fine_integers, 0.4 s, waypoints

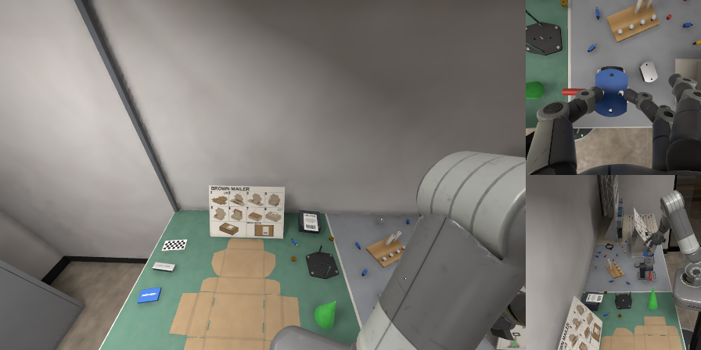R 380 -310 263, 42 7 -90, 22 -98 2, 33, tips 0 -29 175, 30 95 176, 0 27 177, -30 94 176. Base. Camera 23 180 911, 75 22 -62, 28 -96 0
37975,-30977,26257,-30225,-3415,-6823,3314,0,-2932,17498,3034,9508,17590,0,2712,17723,-3034,9444,17640,0,0,0

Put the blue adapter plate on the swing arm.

36845,-31716,25377,-30183,-3676,-6692,1832,0,-782,16698,3034,9408,17690,0,-638,16273,-3034,9498,17573,5,-1,4
